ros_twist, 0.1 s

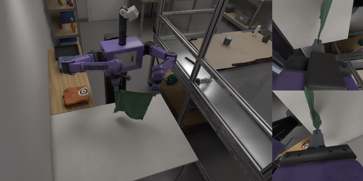R 427 -188 355, 0 0 -100, 87 -50 0, 2. L 562 44 355, 0 0 -100, -87 50 0, 2. Base. Camera 1357 -528 1329, -63 34 -70, 41 91 7

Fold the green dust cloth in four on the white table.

right_twist: {linear: {x: 0.000, y: 0.000, z: 0.000}, angular: {x: 0.00, y: 0.00, z: 0.00}}
right_gripper: {position: 0.000}
left_twist: {linear: {x: 0.000, y: 0.000, z: 0.000}, angular: {x: 0.00, y: 0.00, z: 0.00}}
left_gripper: {position: 0.000}
cmd_vel: {linear: {x: 0.000, y: 0.000}, angular: {z: 0.00}}
